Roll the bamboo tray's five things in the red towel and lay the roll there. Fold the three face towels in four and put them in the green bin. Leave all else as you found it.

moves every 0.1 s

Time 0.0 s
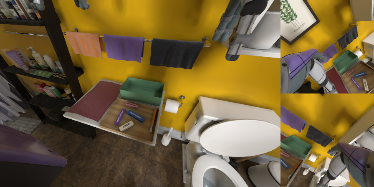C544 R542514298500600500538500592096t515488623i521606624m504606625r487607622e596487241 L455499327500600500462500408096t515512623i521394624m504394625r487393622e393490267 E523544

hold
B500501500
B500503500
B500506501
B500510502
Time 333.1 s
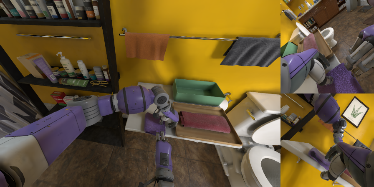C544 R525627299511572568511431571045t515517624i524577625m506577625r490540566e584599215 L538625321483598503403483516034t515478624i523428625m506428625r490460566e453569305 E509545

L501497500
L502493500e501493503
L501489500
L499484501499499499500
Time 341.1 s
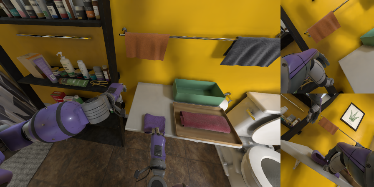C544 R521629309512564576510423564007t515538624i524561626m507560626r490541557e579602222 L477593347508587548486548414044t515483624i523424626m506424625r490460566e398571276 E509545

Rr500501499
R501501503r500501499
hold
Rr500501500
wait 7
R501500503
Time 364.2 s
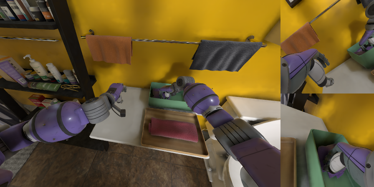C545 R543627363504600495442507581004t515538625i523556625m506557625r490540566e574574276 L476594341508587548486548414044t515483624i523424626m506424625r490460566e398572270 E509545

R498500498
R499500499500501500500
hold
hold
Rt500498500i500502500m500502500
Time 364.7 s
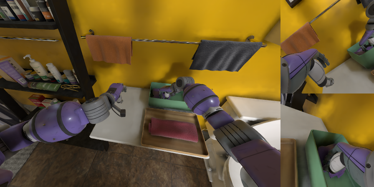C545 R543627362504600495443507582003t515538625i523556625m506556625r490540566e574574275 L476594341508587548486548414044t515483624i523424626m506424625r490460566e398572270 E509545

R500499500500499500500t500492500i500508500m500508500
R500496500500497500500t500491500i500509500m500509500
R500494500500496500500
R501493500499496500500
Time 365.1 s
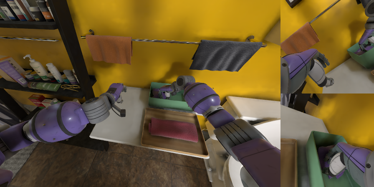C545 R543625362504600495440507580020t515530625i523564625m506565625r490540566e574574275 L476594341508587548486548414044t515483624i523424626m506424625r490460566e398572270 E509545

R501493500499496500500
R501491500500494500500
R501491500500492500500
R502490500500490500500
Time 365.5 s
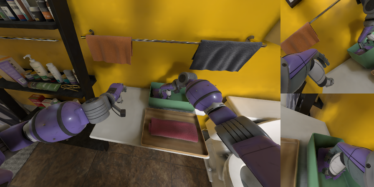C545 R543621362505600495432507573022t515529625i523565625m506565625r490540566e575571277 L476594341508587548486548414044t515483624i523424626m506424625r490460566e398572270 E509545

R502490500500490500500
R503489500500490500500
R502491500500490500500
R501493500500492500500
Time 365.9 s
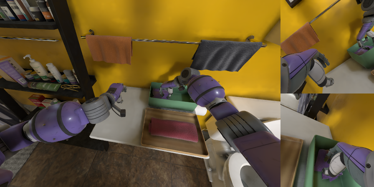C545 R544617363506600496422507562022t515529625i523565625m506565625r490540566e575568279 L476594341508587548486548414044t515483624i523424626m506424625r490460566e398572270 E509545

R501496500500495500500
R501498499
hold
R500500500
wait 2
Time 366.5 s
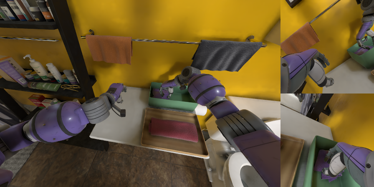C545 R544616362506600496420507560022t515529625i523565625m506565625r490540566e574567280 L476594341508587548486548414044t515483624i523424626m506424625r490460566e398572270 E509545

hold
R501500501500502500500t500507500i500495500m500495500
R502500501500504500500
R504500502500507501500t500507500i500495500m500495500
R505500502500510501500t500504500i500495500m500495500e508501496
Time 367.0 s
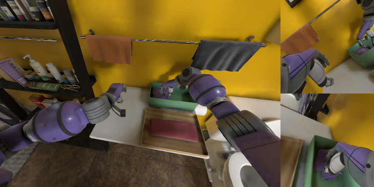C545 R545616363505600496424507565010t515535625i523560625m506561625r490540566e575568279 L476594341508587548486548414044t515483624i523424626m506424625r490460566e398572270 E509545

R506500503501513501500t500503499i500499500m500499500
R507500504501515501500t501507498i500497499m500497499r500500499
R507500504501517501500t500502500i500499500m500499500r500500501
R508500504501518501500t500504499i500497500m500497499r500500499
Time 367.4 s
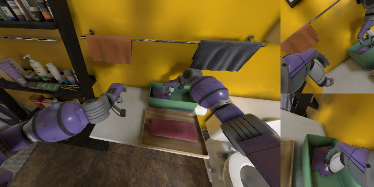C545 R548616364503600496440505580002t516541624i524557625m506557625r490540565e578569277 L476594341508587548486548414044t515483624i523424626m506424625r490460566e398572270 E509545

R508500504502517501500t500506498i499497499m500496499r500500497
R507500504502517500500t500497500i500499500m500499500r500500501
R507500505501517500500r500500502
R508502504501517500500r500500502
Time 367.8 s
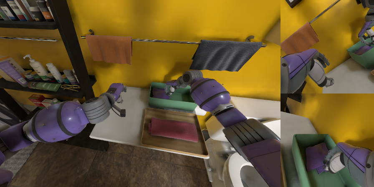C545 R551616366501600497462503592001t515540624i523555625m506555625r490540566e580571274 L476594341508587548486548414044t515483624i523424626m506424625r490460566e398572270 E509545

R507503504501517501500
R507504504501518500500
R506504504501518500500
R506506503501517500500
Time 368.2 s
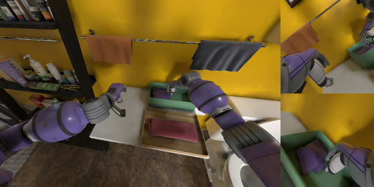C545 R554618368500600498486501599003t515538624i524556625m506556625r490540566e579573273 L476594341508587548486548414044t515483624i523424626m506424625r490460566e398572270 E509545

R506507504501517500500
R506506504501517500500
R506506503501516499500
R505507503500515499500
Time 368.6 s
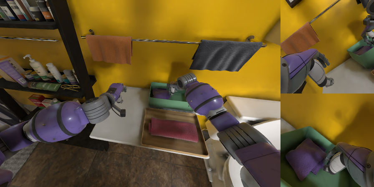C545 R557620369500600500511500599003t515538624i524556625m506556625r490540566e576575273 L476594341508587548486548414044t515483624i523424626m506424625r490460566e398572270 E509545

R503507502500512500500
R502506502500508500500
R502507501500505499500
R500506501
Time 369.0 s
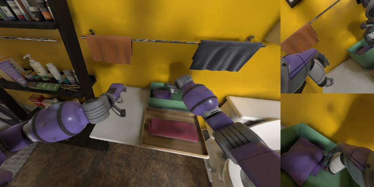C545 R558623370500600500524500597003t515538624i524556625m506556625r490540566e574576274 L476594341508587548486548414044t515483624i523424626m506424625r490460566e398572270 E509545

R500507500
R500507500
R500507500
R499506500
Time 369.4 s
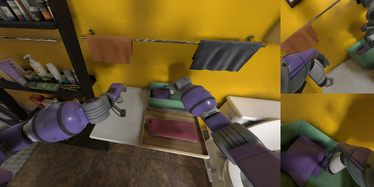C545 R558626370500600500524500597003t515538624i524555625m506556625r490540566e573577274 L476594341508587548486548414044t515483624i523424626m506424625r490460566e398572270 E509545

R499505500
R500505500
R500504500i500501500
hold
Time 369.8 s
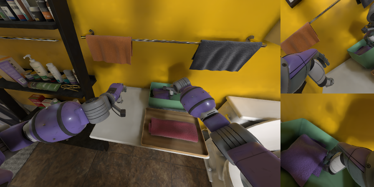C545 R558628370500600500524500597003t515538624i523555625m506556625r490540566e572577274 L476594341508587548486548414044t515483624i523424626m506424625r490460566e398572270 E509545

hold
hold
R500501499
R500501498500499500500t500505499i500499500m500498499r500500499
R499501497t500508498i500497499m500496499r500500497
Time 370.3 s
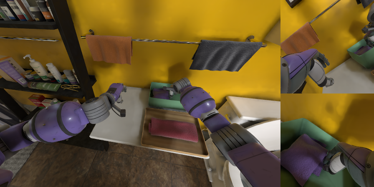C545 R558628370500600500524500597000t515540624i523555625m506555625r490540566e572577274 L476594341508587548486548414044t515483624i523424626m506424625r490460566e398572270 E509545

R499501496499498501500
R499501495498497501500r500500497
R499501495t500501500m500499500r500500497
R499500495499498500500t500499500i500499500
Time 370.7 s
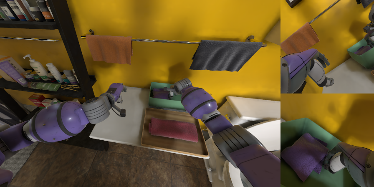C545 R557628368499600498521502598000t515543623i524554624m506553625r490540561e574578272 L476594341508587548486548414044t515483624i523424626m506424625r490460566e398572270 E509545

R499500495499497500500t500498500m500501500r500501498
R499500495499497500500t500495501i500502501m500503501r500500505
R499500495499497500500i500503501
R499500495499497500500
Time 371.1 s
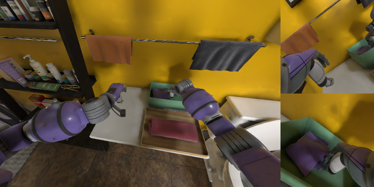C545 R557628366500600497516503599002t515539624i524556625m506555625r490540565e575579271 L476594341508587548486548414044t515483624i523424626m506424625r490460566e398572270 E509545

R499500495499498500500
R499500495498498501500
R499500494498497501500e506498498
R499500495499497500500i500499500e506498498
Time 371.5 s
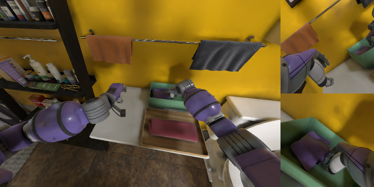C545 R556628363499600495513505599003t515538624i524557626m506556626r490540566e577579270 L476594341508587548486548414044t515483624i523424626m506424625r490460566e398572270 E509545

R499500495499498500500
R499500495499498500500
R499500496499498500500
R499500497499498500500
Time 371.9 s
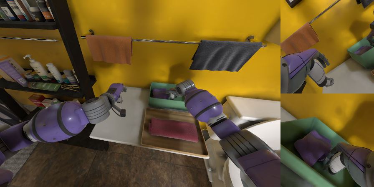C545 R556628361499600494510506599003t515538624i524556626m506556626r490540566e578579269 L476594341508587548486548414044t515483624i523424626m506424625r490460566e398572270 E509545

R499500497
hold
hold
hold
R501499501t500494501i500506500m500506500
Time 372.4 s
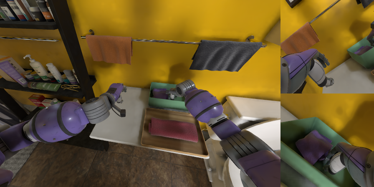C545 R556628361500600493509507599003t515538624i524556626m506556626r490540566e579579269 L476594341508587548486548414044t515483624i523424626m506424625r490460566e398572270 E509545

R501498501t500492501i500508500m500508500
R502497500t500494500
R503495500i500503500
R503493500500498500500
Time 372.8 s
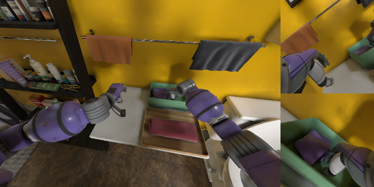C545 R556627361500600493509507599018t515531624i524563626m506563626r490540566e579579269 L476594341508587548486548414044t515483624i523424626m506424625r490460566e398572270 E509545

R502492501500496500500
R500491501500493500500
R499489501500490500500
R498488500500488501500
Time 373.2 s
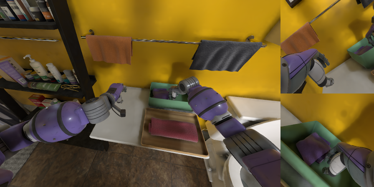C545 R557623361500600493499507600018t515531624i524563626m506564626r490540566e581577269 L476594341508587548486548414044t515483624i523424626m506424625r490460566e398572270 E509545

R498488500500487501500
R497489500500486500500
R496491500500485500500
R495495499500484500500
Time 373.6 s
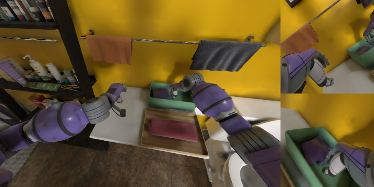C545 R555618361501600494479507598018t515531624i524563626m506564626r490540566e583574270 L476594341508587548486548414044t515483624i523424626m506424625r490460566e398572270 E509545

R495497498500484500500
R495498498500484500500
R495498499500484500500
R494499499499483500500
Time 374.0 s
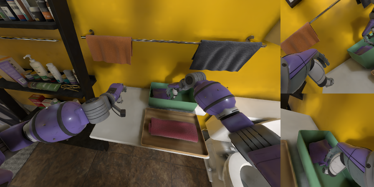C545 R553617361503600494457507590018t515531624i524563626m506564626r490540566e583573271 L476594341508587548486548414044t515483624i523424626m506424625r490460566e398572270 E509545

R494499499499483500500
R494499498500483500500
R495498498500484500500
R495498499500484500500
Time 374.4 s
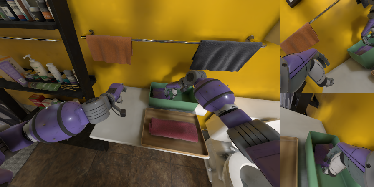C545 R551617360505600495436507577018t515531624i524563626m506564626r490540566e582570274 L476594341508587548486548414044t515483624i523424626m506424625r490460566e398572270 E509545

R495499499500484501500
R495499499500484501500
R495499498500485500500
R496499499500489500500
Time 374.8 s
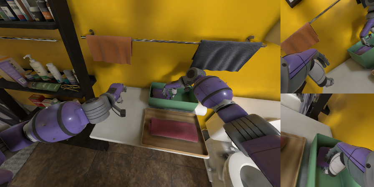C545 R549616359505600496420506560018t515531624i524563626m506564626r490540566e579568277 L476594341508587548486548414044t515483624i523424626m506424625r490460566e398572270 E509545

R497499499500493500500
hold
hold
hold
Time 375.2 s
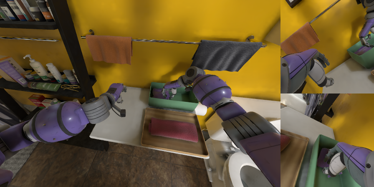C545 R548616359505600497417506555018t515531624i524563626m506564626r490540566e578567278 L476594341508587548486548414044t515483624i523424626m506424625r490460566e398572270 E509545

R500501500500499500500t500494500i500505500m500505500
R499503500501498501500t500491500i500508500m500508500
R497506499502497503500
R496508499502496505500t500496500
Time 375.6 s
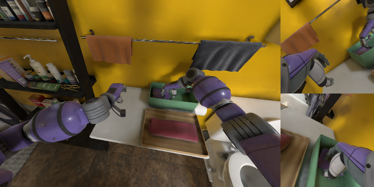C545 R548617359504600498415504553032t515523624i524570626m506570626r490540566e578568277 L476594341508587548486548414044t515483624i523424626m506424625r490460566e398572270 E509545

R495509499503495506500
R495510499503494506500
R496510498503495505500
R496509499502496503500
